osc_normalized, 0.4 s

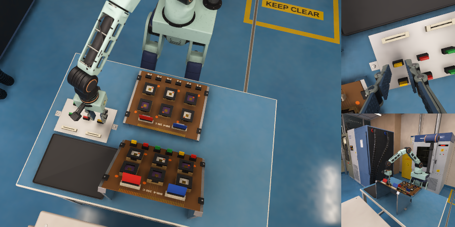R 568 -202 913, 1 0 -100, 0 -100 0, 33. Base. Camera 925 97 1918, -40 -2 -91, -22 97 7

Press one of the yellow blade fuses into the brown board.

[-0.004, 0.007, -0.113, 0.001, 0.004, 0.000, 0.52, 0.000, 0.000, 0.000]
